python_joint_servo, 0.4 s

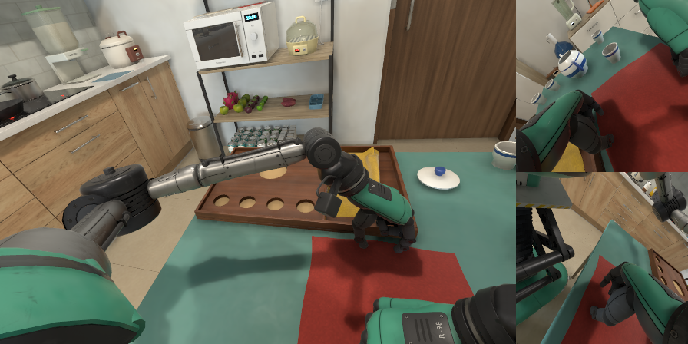R joints 96 39 -92 126 97 -55 -28, 317 34 24, -2 -1 -100, -35 94 0, 26, tips 15 19 124, 15 75 125, 6 44 74, -10 40 66, -22 39 60. L joints 76 55 -65 111 89 -60 -21, 504 103 26, -3 -2 -100, -36 93 -1, 26, tips 15 -19 124, 15 -75 126, 6 -44 74, -10 -40 66, -22 -39 60. Torso joints 136. Base. Head 39 24. Camera 193 59 425, 57 58 -59, 61 -77 -17
right.servo_j([1.667, 0.684, -1.601, 2.205, 1.687, -0.965, -0.497])
right.gripper.move(0.026)
right.move_thumb(0.015, 0.019, 0.124)
right.move_index(0.015, 0.075, 0.125)
right.move_middle(0.006, 0.044, 0.074)
right.move_ring(-0.010, 0.040, 0.066)
right.move_little(-0.022, 0.039, 0.060)
left.servo_j([1.328, 0.965, -1.139, 1.932, 1.545, -1.054, -0.359])
left.gripper.move(0.026)
left.move_thumb(0.015, -0.019, 0.124)
left.move_index(0.015, -0.075, 0.126)
left.move_middle(0.006, -0.044, 0.074)
left.move_ring(-0.010, -0.040, 0.066)
left.move_little(-0.022, -0.039, 0.060)
torso.move(0.136)
base.move(0.000, 0.000, 0.000)
head.move(0.686, 0.423)

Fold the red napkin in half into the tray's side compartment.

right.servo_j([1.645, 0.675, -1.621, 2.190, 1.654, -0.953, -0.505])
right.gripper.move(0.025)
right.move_thumb(0.015, 0.019, 0.125)
right.move_little(-0.021, 0.039, 0.060)
left.servo_j([1.303, 0.960, -1.149, 1.914, 1.533, -1.031, -0.380])
left.gripper.move(0.025)
left.move_thumb(0.015, -0.019, 0.125)
left.move_index(0.015, -0.074, 0.125)
left.move_little(-0.022, -0.039, 0.059)
